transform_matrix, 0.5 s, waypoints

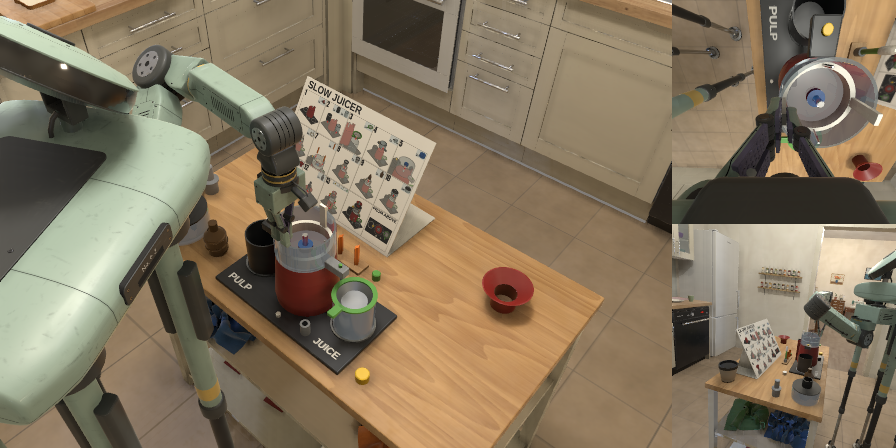R 362 -222 241, 0 1 -100, 89 -46 -1, 5. Base. Camera -441 -549 1100, 69 19 -70, 26 -97 -1
matrix: 0.458 0.889 -0.002 0.362 0.889 -0.458 0.008 -0.222 0.006 -0.006 -1.000 0.241; gripper: 0.005
base: 0.000 0.000 0.000

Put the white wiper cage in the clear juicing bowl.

matrix: 0.458 0.889 -0.001 0.362 0.889 -0.458 0.006 -0.222 0.005 -0.004 -1.000 0.239; gripper: 0.017
